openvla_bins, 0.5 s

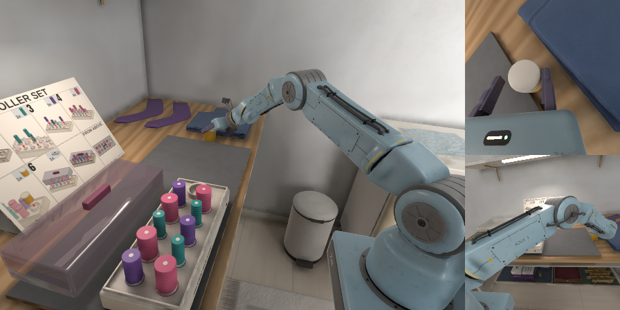R -69 -110 1137, -70 30 64, 62 -18 76, 67. Base. Camera 523, 7 -87 -50

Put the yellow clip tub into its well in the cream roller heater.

126 132 129 128 128 128 236 128 128 128
